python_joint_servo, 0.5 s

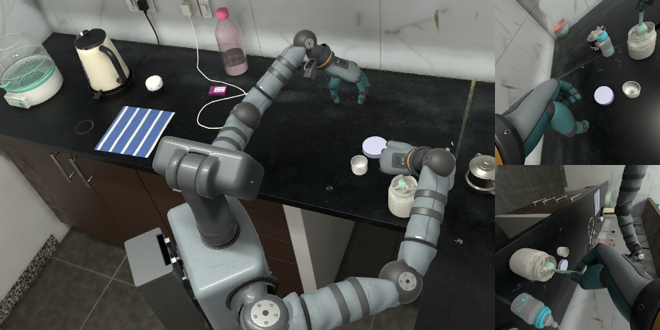R joints 81 7 -59 59 -78 75 71, 530 108 1038, 50 47 -73, -75 65 -10, 0, tips 16 43 124, 16 53 125, 6 45 63, -10 43 56, -22 42 51. L joints 73 52 -31 54 76 -89 -38, 541 399 1027, 0 0 -100, -86 50 0, 50, tips 15 -14 125, 21 -79 126, 4 -80 126, -13 -80 122, -27 -81 110. Torso joints 713. Camera 52 -622 2060, 10 67 -74, 92 -35 -19
right.servo_j([1.414, 0.130, -1.024, 1.036, -1.354, 1.314, 1.235])
right.gripper.move(0.000)
right.move_thumb(0.016, 0.043, 0.124)
right.move_index(0.016, 0.053, 0.125)
right.move_middle(0.006, 0.045, 0.063)
right.move_ring(-0.010, 0.043, 0.056)
right.move_little(-0.022, 0.042, 0.051)
left.servo_j([1.273, 0.916, -0.549, 0.948, 1.326, -1.546, -0.663])
left.gripper.move(0.050)
left.move_thumb(0.015, -0.014, 0.125)
left.move_index(0.021, -0.079, 0.126)
left.move_middle(0.004, -0.080, 0.126)
left.move_ring(-0.013, -0.080, 0.122)
left.move_little(-0.027, -0.081, 0.110)
torso.move(0.713)

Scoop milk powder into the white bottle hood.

right.servo_j([1.419, 0.049, -0.910, 0.661, -1.176, 1.447, 1.060])
right.move_thumb(0.022, 0.074, 0.108)
right.move_index(0.023, 0.022, 0.107)
right.move_little(-0.021, 0.042, 0.051)
left.servo_j([1.273, 0.917, -0.548, 0.949, 1.327, -1.546, -0.663])
left.move_little(-0.027, -0.082, 0.110)
